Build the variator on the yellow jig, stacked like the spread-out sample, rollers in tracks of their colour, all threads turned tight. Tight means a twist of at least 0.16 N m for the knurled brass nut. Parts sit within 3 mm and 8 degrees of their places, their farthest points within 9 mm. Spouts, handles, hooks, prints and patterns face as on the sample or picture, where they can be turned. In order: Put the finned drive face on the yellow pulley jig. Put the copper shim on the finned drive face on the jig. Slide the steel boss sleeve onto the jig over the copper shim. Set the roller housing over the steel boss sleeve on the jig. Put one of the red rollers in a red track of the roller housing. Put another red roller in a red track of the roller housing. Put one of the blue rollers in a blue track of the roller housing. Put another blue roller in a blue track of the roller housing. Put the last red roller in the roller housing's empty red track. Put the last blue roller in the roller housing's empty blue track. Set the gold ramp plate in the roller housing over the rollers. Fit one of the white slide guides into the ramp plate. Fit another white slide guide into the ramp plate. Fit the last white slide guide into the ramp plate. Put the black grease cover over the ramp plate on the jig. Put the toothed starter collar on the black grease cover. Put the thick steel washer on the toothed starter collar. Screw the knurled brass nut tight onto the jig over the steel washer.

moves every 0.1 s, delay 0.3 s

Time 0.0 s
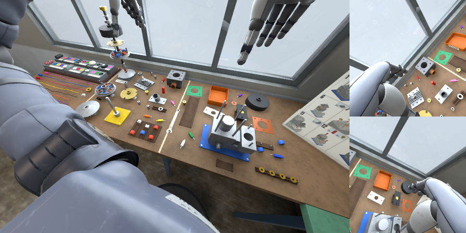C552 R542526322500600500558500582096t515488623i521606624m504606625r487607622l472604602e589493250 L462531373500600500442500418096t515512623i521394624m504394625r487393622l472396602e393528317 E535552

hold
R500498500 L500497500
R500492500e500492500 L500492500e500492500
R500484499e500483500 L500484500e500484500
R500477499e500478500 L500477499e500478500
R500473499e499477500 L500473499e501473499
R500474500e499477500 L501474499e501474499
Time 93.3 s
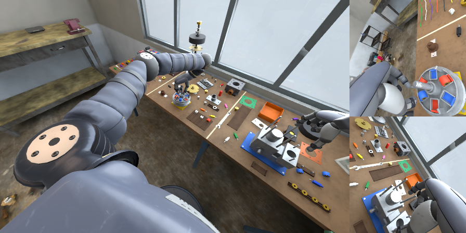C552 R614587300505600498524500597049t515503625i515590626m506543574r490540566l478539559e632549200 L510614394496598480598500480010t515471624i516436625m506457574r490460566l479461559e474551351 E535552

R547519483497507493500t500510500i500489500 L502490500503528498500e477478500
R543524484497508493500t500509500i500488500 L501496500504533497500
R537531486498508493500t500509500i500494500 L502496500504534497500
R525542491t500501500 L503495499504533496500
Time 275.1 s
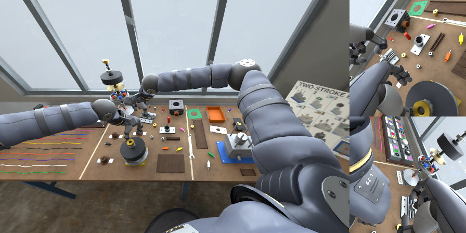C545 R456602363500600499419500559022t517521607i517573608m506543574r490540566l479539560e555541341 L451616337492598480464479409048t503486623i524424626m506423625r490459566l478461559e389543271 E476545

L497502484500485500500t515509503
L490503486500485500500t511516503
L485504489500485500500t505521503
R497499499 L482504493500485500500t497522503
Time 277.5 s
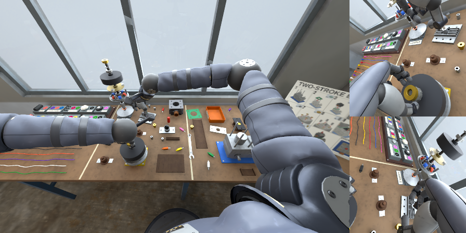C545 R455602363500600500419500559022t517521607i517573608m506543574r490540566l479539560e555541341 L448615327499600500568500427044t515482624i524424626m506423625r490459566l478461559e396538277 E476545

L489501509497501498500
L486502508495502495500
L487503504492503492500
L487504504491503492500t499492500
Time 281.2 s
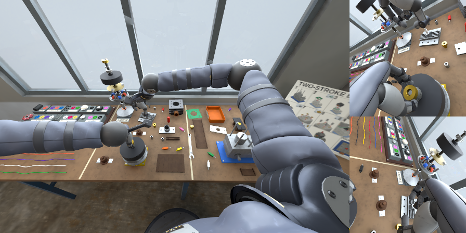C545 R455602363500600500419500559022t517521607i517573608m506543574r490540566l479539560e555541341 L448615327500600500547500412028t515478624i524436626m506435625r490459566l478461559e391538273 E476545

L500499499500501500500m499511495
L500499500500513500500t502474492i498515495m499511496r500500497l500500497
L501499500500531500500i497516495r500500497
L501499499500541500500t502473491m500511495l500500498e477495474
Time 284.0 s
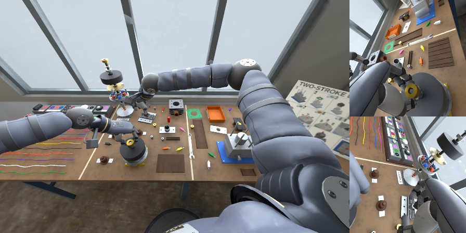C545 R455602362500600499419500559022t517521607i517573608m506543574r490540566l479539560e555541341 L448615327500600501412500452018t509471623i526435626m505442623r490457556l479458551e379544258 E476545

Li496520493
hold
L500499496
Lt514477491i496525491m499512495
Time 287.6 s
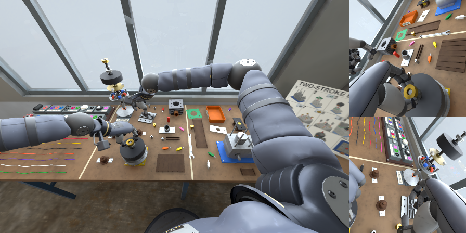C545 R455602363500600500419500559022t517521607i517573608m506543574r490540566l479539560e555541341 L448614327500600500425500434023t518474625i524435625m506436625r490460561l479460555e379537258 E476545

L503500498500528499500t493465485i498519493l500499498
L502500497500514499500
Lt489465485i499520493m500510495r499499498l500499499
hold
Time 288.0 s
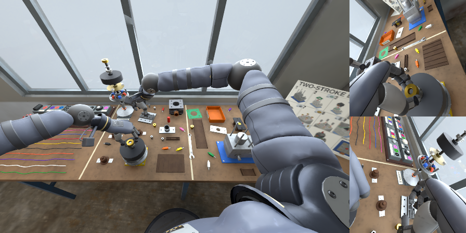C545 R455602362500600499419500559022t517521607i517573608m506543574r490540566l479539560e555541341 L448615327500600500405500470022t525473624i523433625m505439624r490459558l479460553e379549260 E476545

L501499499500500500500t489466486m501511495r500499499l500499499
hold
hold
hold
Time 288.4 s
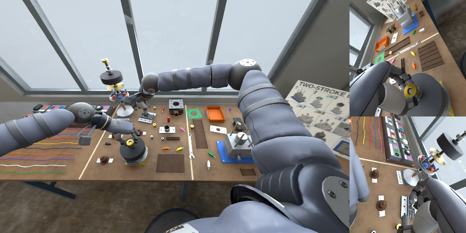C545 R455602363500600499419500559022t517521607i517573608m506543574r490540566l479539560e555541341 L448615327500600500404501473021t522472624i525434625m505438624r490458556l478459552e379550261 E476545

Lt491466486i496519494r499499499
L500500499500500500500
Lt490466485
hold
L501500500
L501500500500504500500t495479493i498512496m500508497
L502500499500510500500t499496499i500502499m500501499
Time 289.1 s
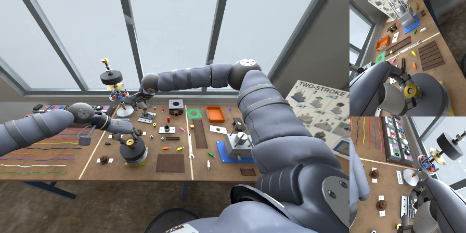C545 R455602363500600500419500559022t517521607i517573608m506543574r490540566l479539560e555541341 L448615327501600500404501472022t517472624i524433626m506437624r490457556l478458551e379550260 E476545

L503500498500515501500t500501500i500499500m500499500
L503500498500518501500t499502500i500498500m500497500
L501497499500516500500t499502499i500496500m500496500
L500491500500509500500t498505499i500494500m501494500r500501501l500501501
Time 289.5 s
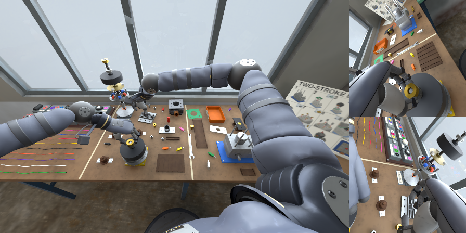C545 R455602363500600500419500559022t517521607i517573608m506543574r490540566l479539560e555541341 L449615327500600500401500483025t519475625i524433626m505436624r490457556l478458551e380552262 E476545

Re500500500 L499482499500502500500t497511500i500490500m501488501r500501502l500500503e500489500
L499471495500498500500t497509500i499493500r500502506l501502505e495482493
L497468489500490500500t498504500r500501504l501501503e489481484
L495477482500477500500r501503504l501502505e482479471
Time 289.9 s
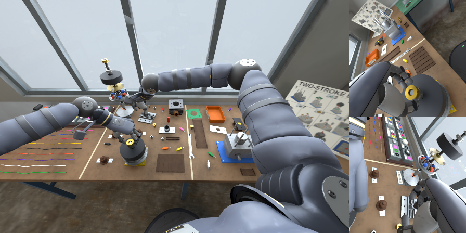C545 R455602363500600500419500559022t517521607i517573608m506543574r490540566l479539560e555541341 L449611327500600500400500498039t517481624i524425626m506428625r490458557l478459552e382551264 E476545

L494487476500467500500r501502503e479475461
L493491472500464500500r500501503
L493492470500463500500
L494493471499464499500r500499501l500500501
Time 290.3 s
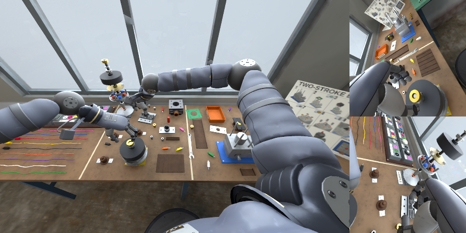C545 R455602363500600499419500559022t517521607i517573608m506543574r490540566l479539560e555541341 L447601320499600501405500468048t515485624i523422626m506422625r491461563l479461558e375542253 E476545

L496494475499469499500r500499501
L497496482500478499500r500499501
L498497490500486499500r500499502
Lr500500501
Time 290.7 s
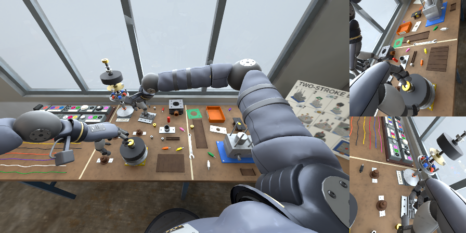C545 R455602363500600499419500559022t517521607i517573608m506543574r490540566l479539560e555541342 L444598309500600500429500429048t515485624i523422626m506422625r490460564l479461559e371534240 E476545

L499500500
L500500500
hold
hold
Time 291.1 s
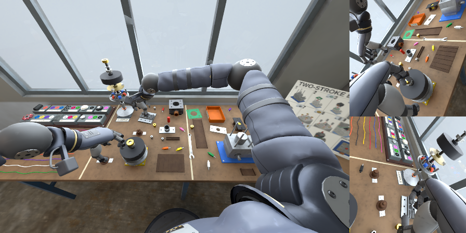C545 R455602363500600500419500559022t517521607i517573608m506543574r490540566l479539560e555541341 L444597305501600501443501418048t515485624i523422626m506422625r490460566l479461560e370532234 E476545

hold
hold
hold
hold
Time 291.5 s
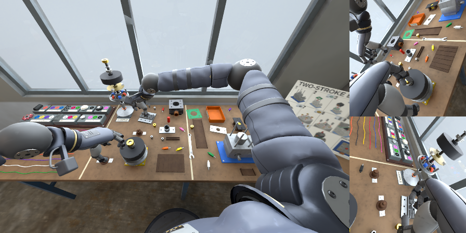C545 R455602363500600500419500559022t517521607i517573608m506543574r490540566l479539560e555541341 L444597305501600500443501418048t515485624i523422626m506422625r490460566l479461560e370532234 E476545

hold
hold
hold
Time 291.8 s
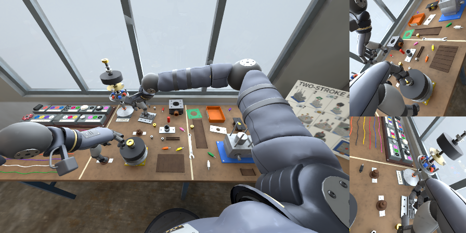C545 R455602363500600500419500559022t517521607i517573608m506543574r490540566l479539560e555541341 L444597305501600500443501418048t515485624i523422626m506422625r490460566l479461560e370532234 E476545

hold
hold
L500500500
done
